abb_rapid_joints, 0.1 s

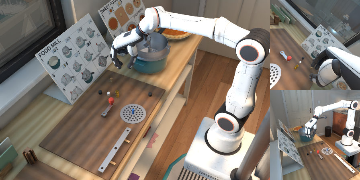R joints 11 -5 105 7 55 -52, 598 -20 169, 1 0 -100, 96 28 1, 25, tips 21 43 176, 34 90 178, 8 90 178, -14 57 94, -30 55 84. Torso joints 368. Camera 67 851 999, 34 -63 -70, -88 -47 -1
MoveAbsJ [10.6,-4.8,105.1,7.0,55.1,-51.8], vmax, fine, tool0;
g_MoveTo 25.4;
Set_thumb [20.9,43.5,176.4];
Set_index [33.9,90.1,178.0];
Set_middle [8.5,90.4,178.3];
Set_ring [-13.7,57.0,93.7];
Set_little [-29.9,55.3,84.4];
Set_torso [368.1];

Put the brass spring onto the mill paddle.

MoveAbsJ [5.3,-4.2,108.7,7.9,49.1,-47.8], vmax, fine, tool0;
Set_thumb [21.0,43.3,176.4];
Set_index [33.2,89.5,178.0];
Set_ring [-13.8,57.1,93.7];
Set_little [-29.6,55.2,84.4];
